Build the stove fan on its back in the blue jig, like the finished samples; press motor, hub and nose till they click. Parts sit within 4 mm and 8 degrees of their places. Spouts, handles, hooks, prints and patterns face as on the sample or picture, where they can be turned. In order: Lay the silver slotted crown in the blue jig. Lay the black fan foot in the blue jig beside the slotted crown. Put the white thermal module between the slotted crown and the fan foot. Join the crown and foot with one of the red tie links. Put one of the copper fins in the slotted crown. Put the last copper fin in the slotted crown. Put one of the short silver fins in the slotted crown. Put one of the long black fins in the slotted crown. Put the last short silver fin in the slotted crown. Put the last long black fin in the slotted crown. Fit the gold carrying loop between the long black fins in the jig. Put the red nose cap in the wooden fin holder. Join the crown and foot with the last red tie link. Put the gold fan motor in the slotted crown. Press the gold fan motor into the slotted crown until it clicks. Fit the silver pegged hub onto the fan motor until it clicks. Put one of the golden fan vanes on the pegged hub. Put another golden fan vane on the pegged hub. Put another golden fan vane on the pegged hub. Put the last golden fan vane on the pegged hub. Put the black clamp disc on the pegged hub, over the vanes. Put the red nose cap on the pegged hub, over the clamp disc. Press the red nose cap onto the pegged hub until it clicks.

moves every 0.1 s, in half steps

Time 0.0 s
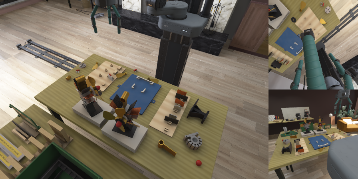C546 R464605463500600500415500552128e508523501

R500500500500500500460
R514500490500496500460
R536500476500488500460
R558500463500480500460
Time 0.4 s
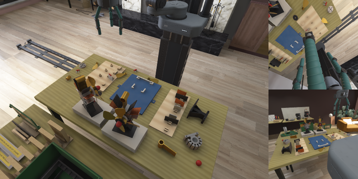C546 R469605459500600500412500547109e510523501

R573498451500474500460
R581500447500470500460
R582500445500470500460
R584500446500472500460
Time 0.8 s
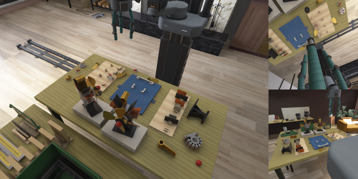C546 R487605448500600500404500527072e518520496

R583500448501472498460
R581500447501470498466
R581500444500470500500
R582500445500470500500
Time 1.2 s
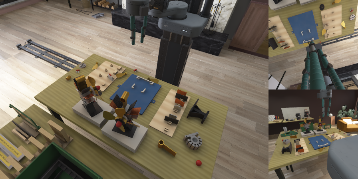C546 R505605436499600500400499504036e526520490

R584498446498472499500
R581498447498472499500
R580500449501472498500
R568502455501476498500
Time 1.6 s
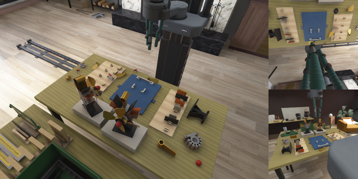C546 R523605424500600501402500483034e534521482

R552500463498480499500
R534500480498488499500
R515500493
hold
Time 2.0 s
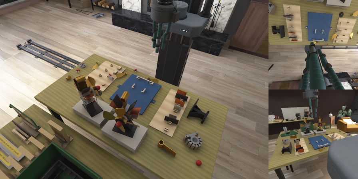C546 R529605420500600500403500476034e537522478

hold
hold
R499504502
R500514500e496516502
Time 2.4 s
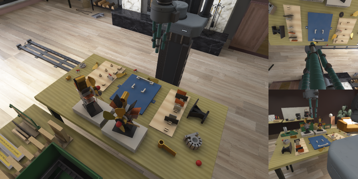C546 R529606420500600500403500476034e537522478

R500528500e497534500
R498540499e499544502
R498548499e500544500
R500554500e498544499
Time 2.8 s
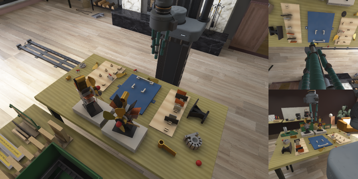C546 R528616420500600500403500476034e537530478

R502548501e498542499
R500542500e500540500
R500538500e500540500
R500538500e500540500
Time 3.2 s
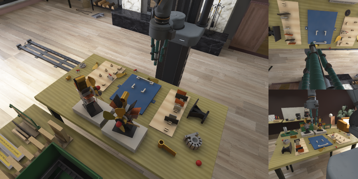C546 R529625420500600500403500476034e536539478

R500538500e500540500
R500540500e500540500
R500540500e500540500
R500540500e500540500
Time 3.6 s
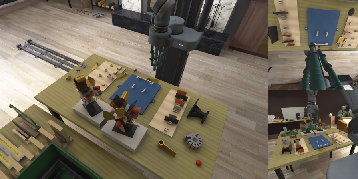C546 R529634420500600500403500476034e536548478

R500536500e502540501
R500526500e502538501
Re502522501
R500502500
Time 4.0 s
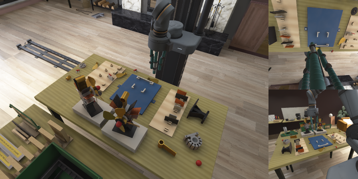C546 R529638420500600500403500476034e537556478

hold
hold
hold
R513508475496512499540
R530518447491528496540
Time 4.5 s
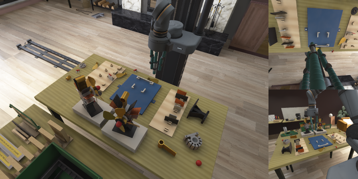C546 R529639418501600499402500479036e537556477

R543526421487542494540
R552530405484550491540
R557532398482554490540
R558532396482556487535
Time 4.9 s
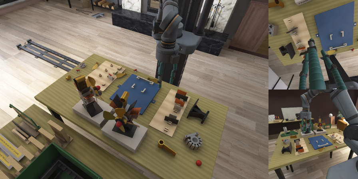C546 R540645399504599488401506515068e541561465

R557532394481556485500
R557532394483556483500
R556532395482554480500
R556532395483554479500
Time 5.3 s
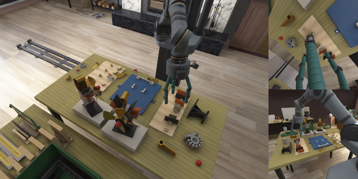C546 R552653376509596475417521552094e547569453

R556530395483554479500
R557532394483552476500
R557534394484550474500
R552536397486546475500
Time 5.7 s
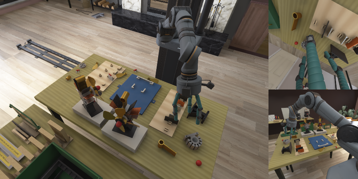C546 R565660354513591461449539577094e554580440

R547540408489538478500
R538542424491530481500
R526544442492518490500
R513542460493508495500
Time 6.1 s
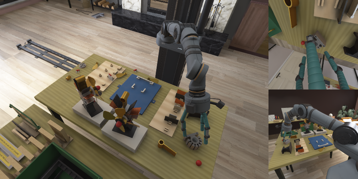C546 R573669337515588454473548583094e561594430

R505526479
hold
hold
R500500500
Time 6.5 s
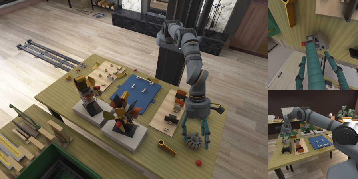C546 R574673335515586452474550583094e562598428

R500504497
R498512496
R497520493
R498524489
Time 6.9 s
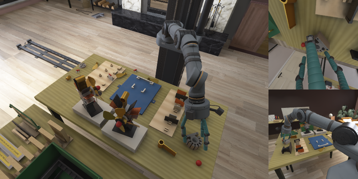C546 R573675334515587452474550583094e562600427

R502524487
R501514491
hold
hold
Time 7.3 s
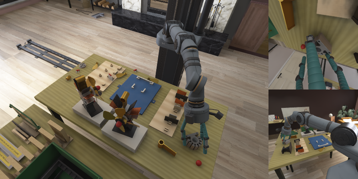C546 R573678332515587452474550583094e562604426

hold
R503502500500500500473
hold
hold
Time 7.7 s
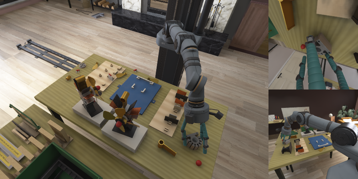C546 R574678332515586452474550583087e563604426

hold
R498498499
hold
hold
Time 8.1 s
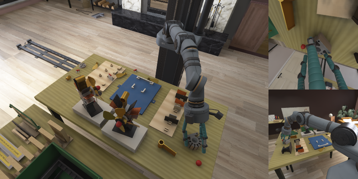C546 R573678332515586452474550583078e562605426

hold
hold
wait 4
R500472503
R497444505502502501500
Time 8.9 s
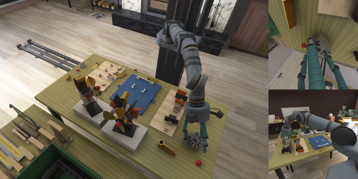C546 R573675332515586452474550583078e562603426

R482430522503506500500
R468440539503512500500e473432535
R445458557503516500500e461420548
R432478572504520501500e460420557
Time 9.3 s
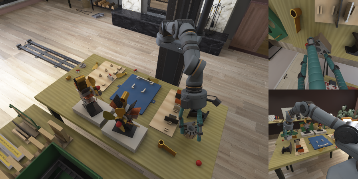C546 R564664341510587452483549585078e558589433

R429490580506522499500
R432496579506522499500
R430498578504522501500
R430500578504522501500
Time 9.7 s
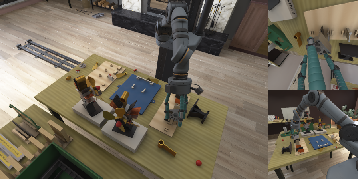C546 R549663358502588452498548588078e549575446

R431498581504522501500
R430498578504522501500
R430498578504522501500
R432500577503524500500
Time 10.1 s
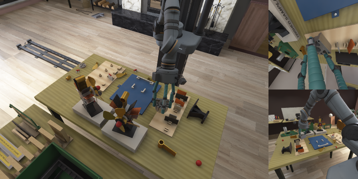C546 R534663376494588454513547587078e543565458

R430498578502524501500
R429498577502522501500
R429498577500522500500
R429500577499524502500
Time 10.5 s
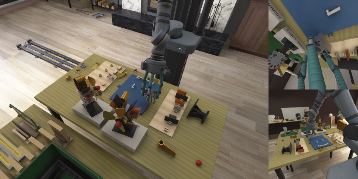C546 R518662393485588454528548583078e538559469

R429500577500524503500
R435502572500522503500
R453504553500516500500
R473508532500510500500
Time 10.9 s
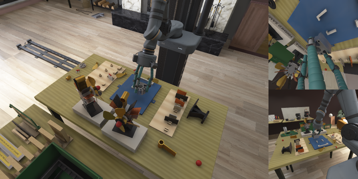C546 R506663406479587456539549578078e536555476

R481508521502508501500e504498498
R483508517500506503500e510498492
R482506519499506502500e518498488
R485508521500506500500e522498489
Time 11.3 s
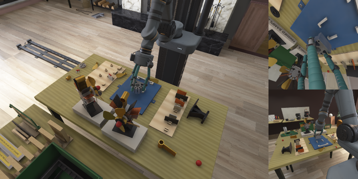C546 R502665410477587456542550576078e538554474

R487514518502506501500
R490524515
R489530512499504502500
R492522511
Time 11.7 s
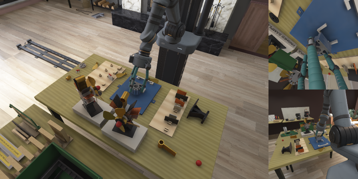C546 R501671413476587456544550575078e541557470

R495508507
R498500503
hold
hold
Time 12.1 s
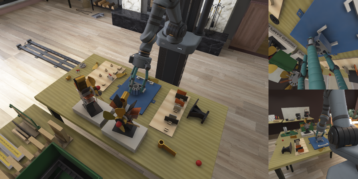C546 R500671414475587457544550575078e542558469

hold
hold
hold
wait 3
R502504501
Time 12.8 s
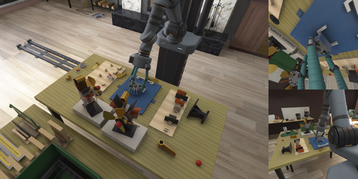C546 R500671414475587457544550575078e542558469

R503510502500498500500
R502510501
R500506500
R500506500
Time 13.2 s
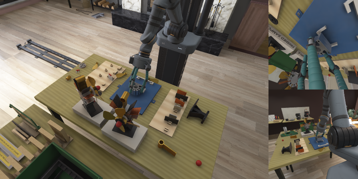C546 R500672414475587457543550575078e542559468

hold
hold
hold
hold
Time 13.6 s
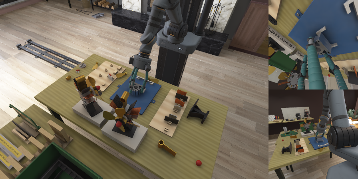C546 R500673414476587456543550575078e542559468

R500500500500500500500
hold
hold
R500498500
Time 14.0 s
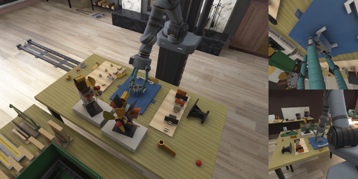C546 R500673414476587456543550575078e542559468

hold
hold
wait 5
R502508501
R502516501
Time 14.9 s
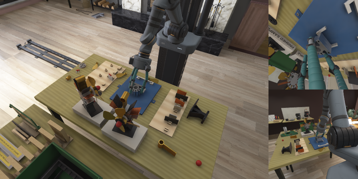C546 R500674414476587456543550575078e541560467

hold
R500502500
R500502500
hold
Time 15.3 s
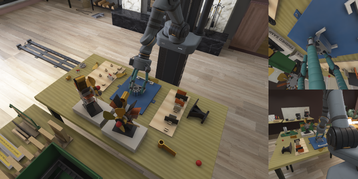C546 R500675414475587456543550575078e541561467

hold
hold
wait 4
R500502500501500498513
hold
